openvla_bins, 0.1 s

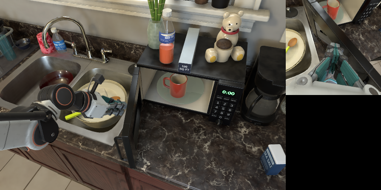R -81 47 777, 59 16 79, 60 57 -57, 0. Camera 1742, -7 -67 -74

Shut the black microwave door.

144 128 127 130 128 127 0
